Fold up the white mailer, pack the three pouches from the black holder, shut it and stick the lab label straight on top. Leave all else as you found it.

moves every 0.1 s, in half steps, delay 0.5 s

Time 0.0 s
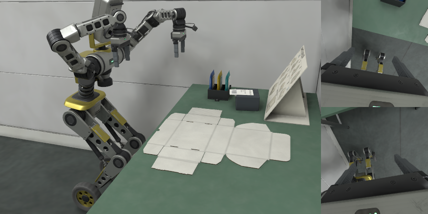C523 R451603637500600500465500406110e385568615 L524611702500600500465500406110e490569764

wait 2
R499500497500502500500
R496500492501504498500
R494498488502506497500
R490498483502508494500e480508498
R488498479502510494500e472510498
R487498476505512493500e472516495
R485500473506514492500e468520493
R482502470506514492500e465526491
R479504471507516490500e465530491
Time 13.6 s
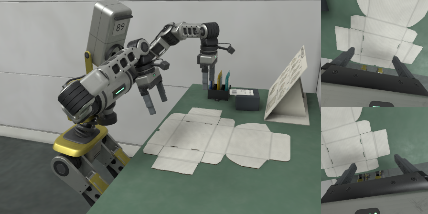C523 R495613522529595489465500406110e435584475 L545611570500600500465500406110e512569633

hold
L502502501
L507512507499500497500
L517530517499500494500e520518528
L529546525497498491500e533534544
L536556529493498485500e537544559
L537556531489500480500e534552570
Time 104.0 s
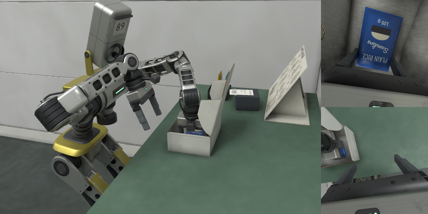C523 R489621508535593488467500406110e419593468 L528663547508597523594500467087e517595605

hold
L499460502
L496418502500500500503
L494394505
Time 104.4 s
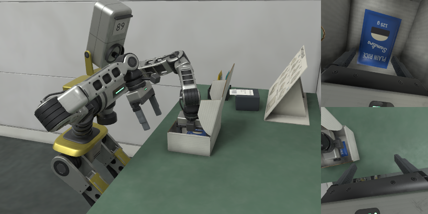C523 R489621508535593488467500406110e419593468 L528663547508597523594500467103e517595605

L496388517498498499500
L500400549496496495500
L502418582494496488504e502434596
L506432601491494484500e501438618
L509440611490492483500e497452627
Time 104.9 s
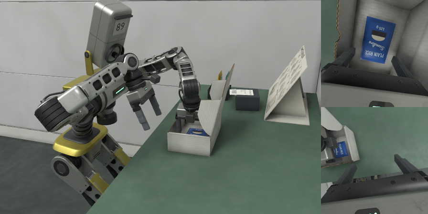C523 R489621508535593488467500406110e419593468 L528648548508597523594500467106e515588607

L514454614491490482500e493468629
L517470619493488478500e487482627
L520484623493486475500e481494630
L522492627493484475500e475508631
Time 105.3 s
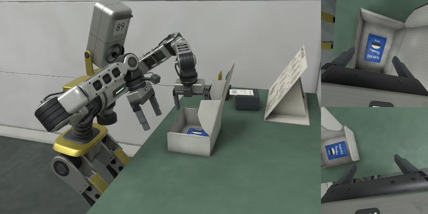C523 R489621508535593488467500406110e419593468 L528630561514597519595492469110e515578619

L523496628494484474500e469522629
L525496629494484474500e464536626
L523496628492484473500e459552622
L525496626492484473500e454568616
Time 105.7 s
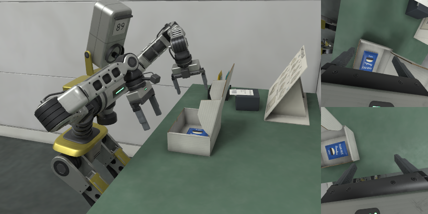C523 R489621507535593488467500406110e419593468 L531621586528595513594475478110e513570647

L524496621493484475500e453580604
L522498612490484476500
L524502599480482479500
L527508591468480480500
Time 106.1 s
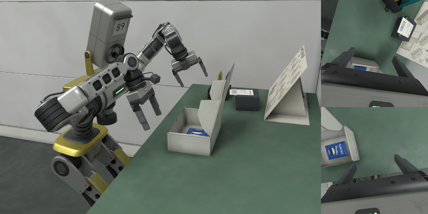C523 R489621508535593488467500406110e419593468 L537619618548587511588453493110e504578683

L531514585450476480500
L534520582436472480500e418648541
L537524577425470482500e406642523
L538526572418470482500e404636502
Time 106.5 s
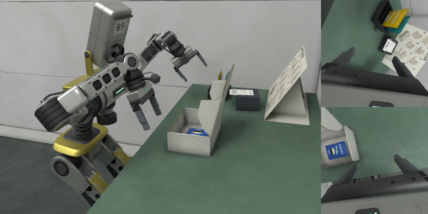C523 R489621508535593488467500406110e419593468 L542619642561578509578438509110e493599704

L536526564416472481500e416626481
L534526560418472482500
L535526558419474483500e431584467
L532524556425476485500e438562470
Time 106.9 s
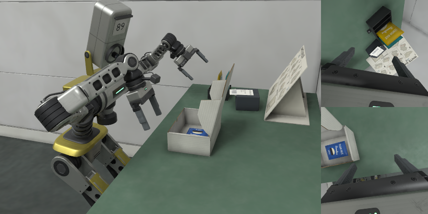C523 R489621508535593488467500406110e419593468 L548622658571570491565440546110e481623712

L519516535454484490500e462534481
hold
L500500500498500499500
hold
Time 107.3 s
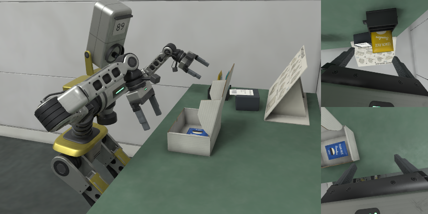C523 R489621508535593488467500406110e419593468 L556628672584545470544476587110e463650709

hold
hold
L537512485502498501500
L574524471
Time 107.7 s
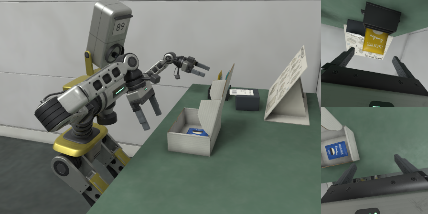C523 R489621507535593488467500406110e419593468 L559631679589531467535500594110e454658705

L578526469500498500500e542452524
L565522477e535448524
L551520482500498500500e530450520
L542516485
L523510492
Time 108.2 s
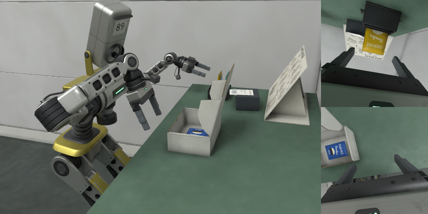C523 R489621508535593488467500406110e419593468 L562632677589531467535500594110e456657706

hold
L500500500
hold
L501500498500500500495
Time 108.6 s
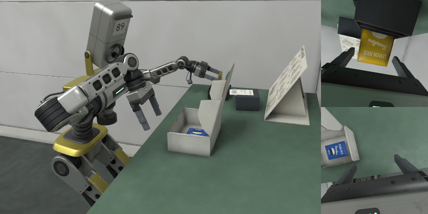C523 R489621508535593488467500406110e419593468 L577637672589531468533500594110e465646711

L500500500
L499500502500500500496
hold
hold
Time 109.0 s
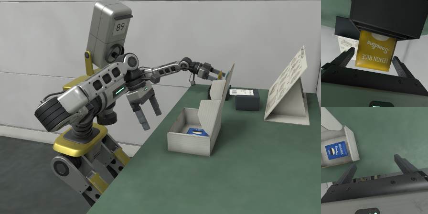C523 R489621508535593488467500406110e419593468 L580638671590531468533500594110e467644712

L500500500500500500495
hold
L500500500500500500495
hold
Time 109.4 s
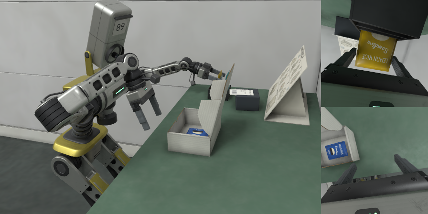C523 R489621508535593488467500406110e419593468 L580638671590531468533500594100e467644712

L500500500500500500495
hold
L500500500500500500495
hold
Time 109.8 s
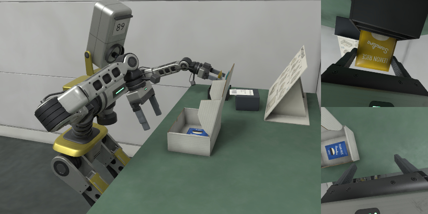C523 R489621508535593488467500406110e419593468 L580638671590531468533500594090e467644712

L500500500500500500495
hold
hold
L501480498500500500505
L501458498
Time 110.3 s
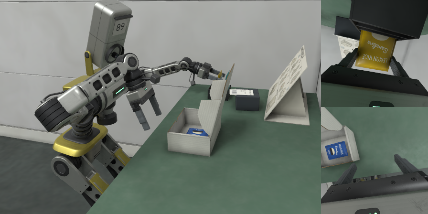C523 R489621508535593488467500406110e419593468 L580638671590531468533500594087e467644712

L500442500
L502436501
L500430500e523480501
L498432499e524480500
L500458500
hold
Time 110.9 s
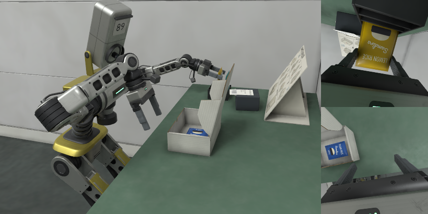C523 R489621508535593488467500406110e419593468 L580632671589532468533500594087e468642712

hold
L500500500
L495498494504504501500
L473494469522520510500
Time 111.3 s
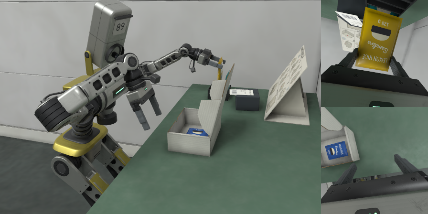C523 R489621508535593488467500406110e419593468 L580618671590531468533500594087e473637712

L449490440544536521500
L438488428553544525500
L436490424555546526500
L435492421554546528500
L436494417554546528500
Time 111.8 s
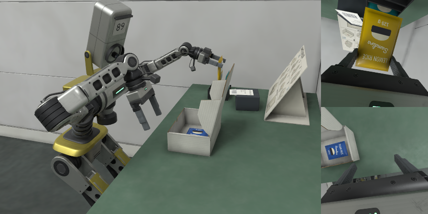C523 R489621508535593488467500406110e419593468 L580617670589532468534499594087e474636713

L439496412552542524500
L444500408547536520500e552400456
L451506405539530517500e548400445
L456510402536526515500e547406435
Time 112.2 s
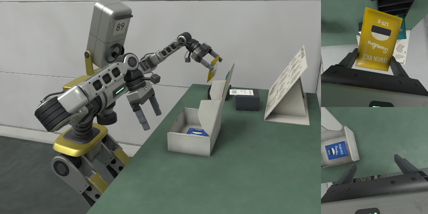C523 R489621508535593488467500406110e419593468 L568615656570559460563476574087e481624712

L458516396534524514500e551410416
L460516389533524513500e551414399
L459516387533524513500e547422382
L458516386532524510500e542434369
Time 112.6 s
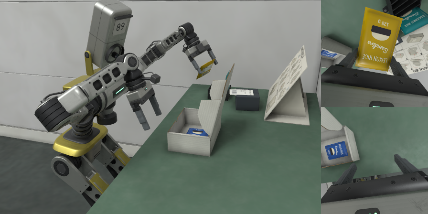C523 R489621508535593488467500406110e419593468 L554615637545584470586467539087e494603705

L458518386532524510500e535448359
L458516386533524513500e525462347
L460518385533522513500e516478343
L462522386529522510500e506496344
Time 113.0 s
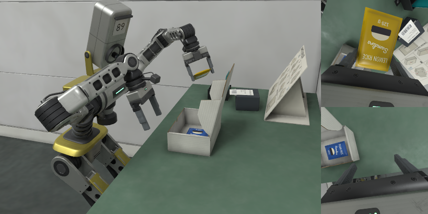C523 R489621508535593488467500406110e419593468 L545618614531594487595470513087e504583687

L468532388521520512500e500514356
L475542393515516513500
L483552398508512513500
L490562406503510514500
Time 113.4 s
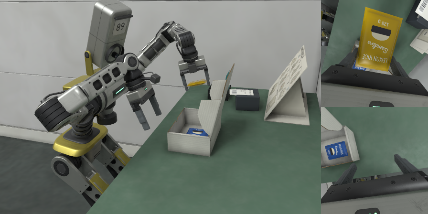C523 R489621508535593488467500406110e419593468 L536621588522597507597479489087e512571655

L499576431500506510500
L507584461499504504500
L510578482
L508568496
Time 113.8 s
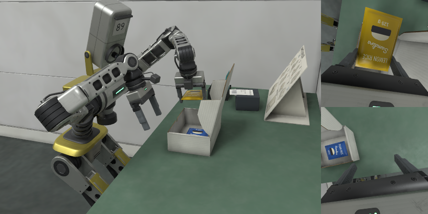C523 R489621508535593488467500406110e419593468 L529628564514596523596493472087e513573623

L504558501
L502548501
L500528500
L500508500
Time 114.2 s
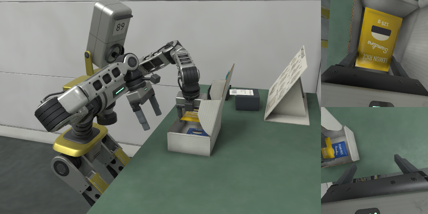C523 R489621508535593488467500406110e419593468 L528647548507597523594501467087e514588605

hold
hold
L500500500500500500510
hold
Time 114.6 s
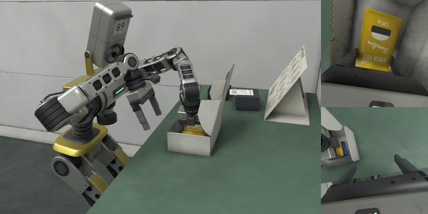C523 R489621508535593488467500406110e419593468 L528658547507597523594501467087e516592605

L500500500500500500506
hold
hold
hold
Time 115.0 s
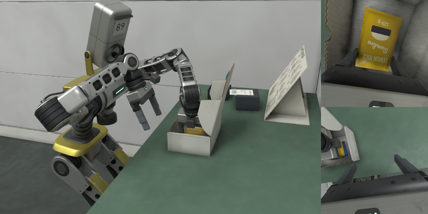C523 R489621508535593488467500406110e419593468 L528659547508597523594500467097e516592605

L499462502
L495422504500500500504e484458509
L494400513499498497500e482444519
L496396527498498496500e486442534
L501408559496496492500
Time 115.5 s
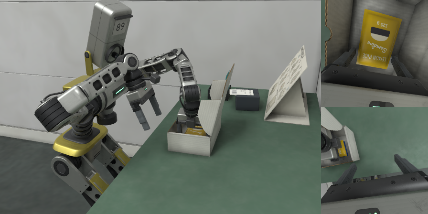C523 R489621508535593488467500406110e419593468 L528659547508597523594500467103e516592605

L505426591492496487503
L509438606490494486500
L513446608490492483500
L521460610492490480500
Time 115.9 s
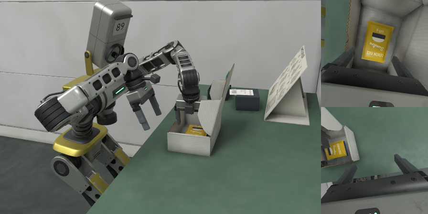C523 R489621507535593488467500406110e419593468 L527642549509597522595499467107e513585607

L529474613493488478500e482482621
L536486617493486475500
L538492621492484473500
L541496621492484473500
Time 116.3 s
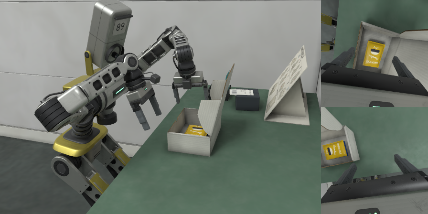C523 R489621508535593488467500406110e419593468 L529626569518597516595488471110e514572628

L541496621494484474500e469534615
L541494621494484474500e464544609
L540494618494484474500e462558605
L538496611491484474500
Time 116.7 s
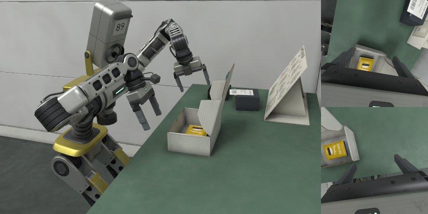C523 R489621507535593488467500406110e419593468 L535621594534593512593468482110e510568656

L536498603487484476500e469592583
L536502593478482480500e468604575
L536510585465478481500e461618568
L536514581449474479500
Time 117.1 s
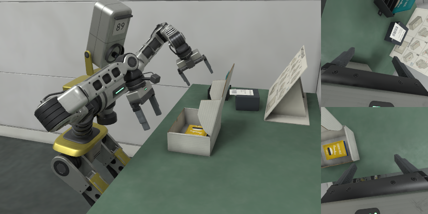C523 R489621508535593488467500406110e419593468 L544619621551585511586449495110e503576682

L538520579436472480500
L538524572425472482500
L537526567418472482500
L536524561418472482500e423622498
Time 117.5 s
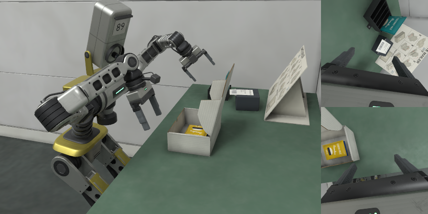C523 R489621508535593488467500406110e419593468 L552619642564577506576436515110e495596702

L535526558420472481500e429602487
L535526555422472483500e434578483
L530524555428474484500e447568478
L518514534455486488500
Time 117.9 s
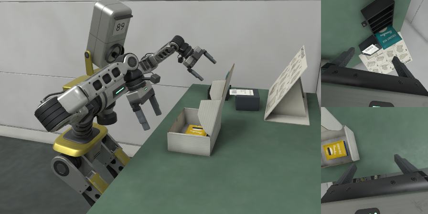C523 R489621508535593488467500406110e419593468 L560624659575564484559447561110e481625712

L505504511483496496500
hold
hold
hold
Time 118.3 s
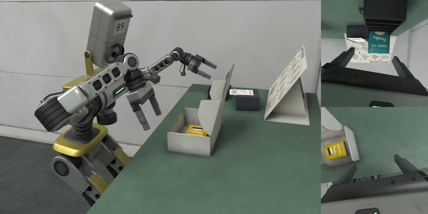C523 R489621508535593488467500406110e419593468 L568630672587538469537489592110e465647711

L539512486e523468513
L574526473502502501500e539430527
L578528469502504501500e545416526
L563524476e545422516
L551518482e540436508
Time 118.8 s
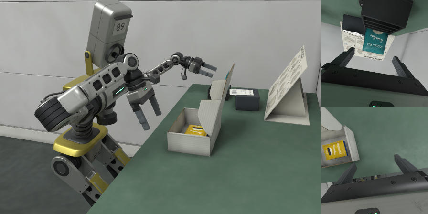C523 R489621508535593488467500406110e419593468 L569631675590531468533501594110e461653708

L542516485e535452502
L524508490e522470500
L508502496
L500500500
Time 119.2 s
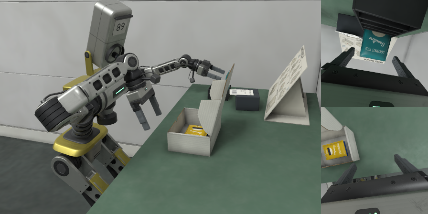C523 R489621508535593488467500406110e419593468 L581635670589532467535500594110e468641712

hold
L500500500501500498495
hold
L500500500500500500496
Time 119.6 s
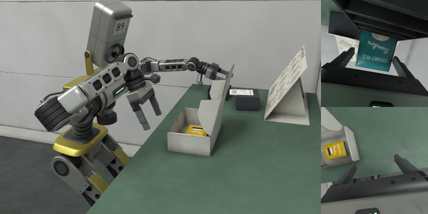C523 R489621508535593488467500406110e419593468 L590638667589532467535500594110e475630713

hold
hold
L500500500500500500495
hold
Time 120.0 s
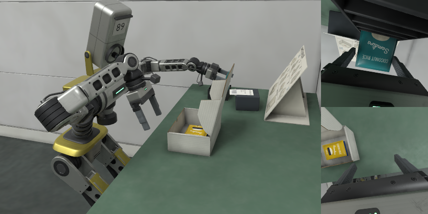C523 R489621508535593488467500406110e419593468 L590638667589531467535499594105e475629713

L500500500500500500495
hold
L500500500500500500495
hold
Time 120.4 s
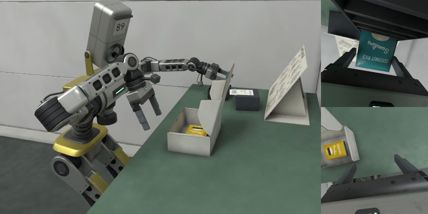C523 R489621508535593488467500406110e419593468 L590638667589531467535500594096e475629713

L500500500500500500495
hold
L500500500500500500495
hold
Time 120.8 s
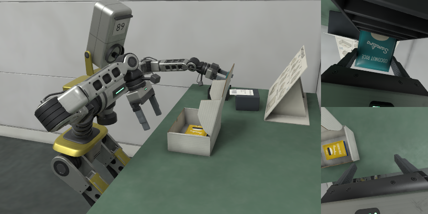C523 R489621508535593488467500406110e419593468 L590638667589531467535500594089e475629713

hold
L500480500
L500460500500500500505
L500442500
L500434500
L500430500
L500434500
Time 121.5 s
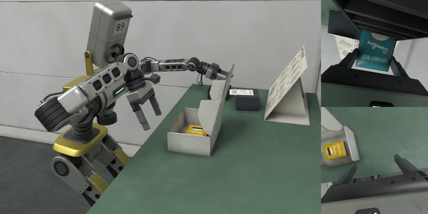C523 R489621508535593488467500406110e419593468 L590637667589531467535500594087e476629713

L500458500
hold
hold
L500500500
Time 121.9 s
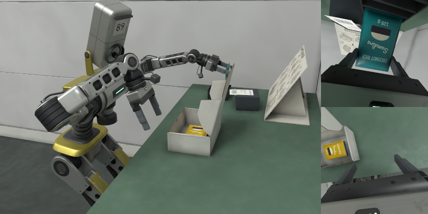C523 R489621508535593488467500406110e419593468 L590625667589531467535500594087e477627713

L495498494503504502500
L463494469524520511500
L429490444546538522500
L413488433555546526500
L412488430557548527500
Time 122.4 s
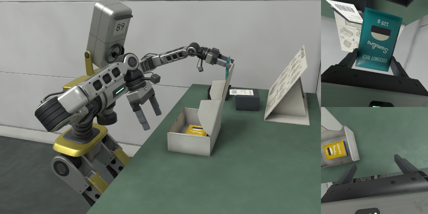C523 R489621508535593488467500406110e419593468 L590618667589531467535500594087e479625713

L413490425557548527500
L415492419555546526500
L422498412552542524500e554416460
L432504405548536521500
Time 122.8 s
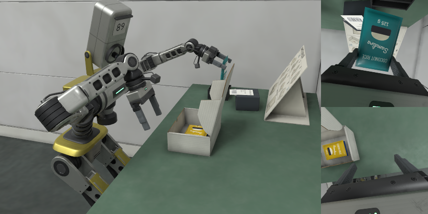C523 R489621508535593488467500406110e419593468 L582616661580545461549487586087e481623713

L441508399542530517500
L449516392539526515500
L452516387535526512500
L453516382534526514500e553422388
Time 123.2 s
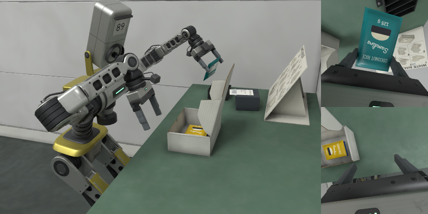C523 R489621508535593488467500406110e419593468 L563614644554575463579470553087e490611708

L453518382534524514500e545426371
L453518382535524512500e537440358
L453518382534524511500e528456347
L453518382534524511500e517472339
